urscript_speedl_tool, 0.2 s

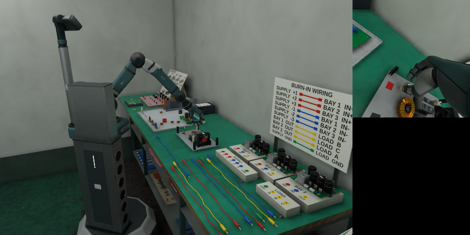R 122 646 1719, 0 100 0, 98 0 18, 23, tips 15 28 125, 21 66 125, 4 66 126. Base. Camera 1527, -1 33 94, 100 3 0

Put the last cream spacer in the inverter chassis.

speedl(in_tool([0.160, -0.098, -0.073, -0.01, 0.00, -0.30]), a=5)
rq_move(193)
set_thumb([0.000, 0.000, 0.000])
set_index([0.000, 0.000, 0.000])
set_middle([0.000, 0.000, 0.000])
set_base([0.000, 0.000, 0.00])
